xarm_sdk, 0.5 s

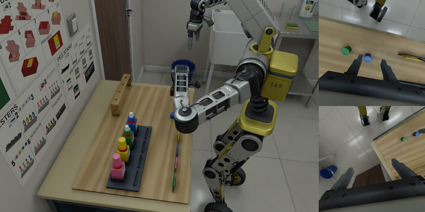R 389 -109 295, 0 0 -100, 0 100 0, 110. L 334 208 91, 0 0 -100, -30 95 0, 53. Base. Camera 19 1125 899, 32 -70 -64, -90 -43 2
right.set_servo_cartesian([388.8, -108.8, 294.9, -180.0, 0.0, 180.0])
right.set_gripper_position(850)
left.set_servo_cartesian([333.7, 207.6, 91.0, 179.7, -0.1, -162.3])
left.set_gripper_position(410)
base.move(0.0, 0.0, 0.0)

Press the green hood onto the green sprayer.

right.set_servo_cartesian([388.7, -108.9, 294.8, -180.0, 0.0, 180.0])
left.set_servo_cartesian([371.8, 124.9, 64.2, 179.8, 0.0, -161.9])
